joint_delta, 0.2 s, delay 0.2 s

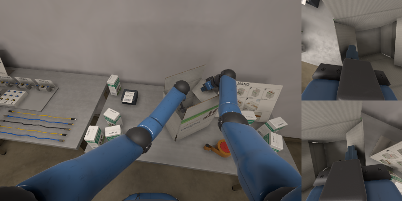R joints 18 49 42 21 -72 -48, 757 -355 277, 41 22 -88, 45 -89 -1, 0. L joints -37 45 52 -14 -80 42, 647 -141 284, 37 2 -93, 8 -100 1, 0. Torso joints 836. Base. Head 0 52. Camera 106 0 975, 62 0 -78, 0 -100 0

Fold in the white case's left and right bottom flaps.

R486457639484419546501 L492547462494485504501 B500500500
